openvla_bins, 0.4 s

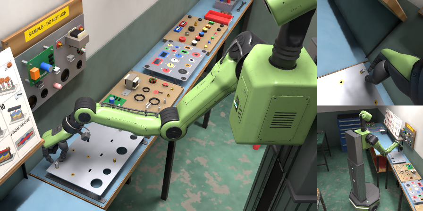R -344 180 1279, -8 77 63, -98 5 -19, 6, tips 15 32 125, 15 62 126, 7 43 75, -10 40 66. Base. Camera 1011, 8 -77 -63

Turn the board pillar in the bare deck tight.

141 143 111 130 114 116 16 128 128 128 128 128 128 128 128 128 128 128 128 128 128 128
